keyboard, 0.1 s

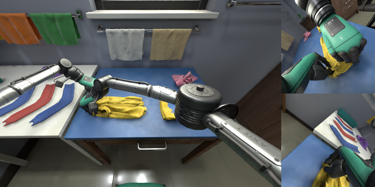R -251 452 303, 0 100 -1, -100 0 3, 0, tips 14 35 124, 22 50 126, 2 50 125, -13 47 122, -27 49 109. L -263 445 415, 0 100 -1, -100 0 -4, 0, tips 17 -47 124, 23 -62 126, 2 -49 125, -12 -48 122, -28 -50 109. Base. Head 0 33. Camera 1219, 0 71 70, 100 0 0

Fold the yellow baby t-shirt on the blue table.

R> r2 L> r2
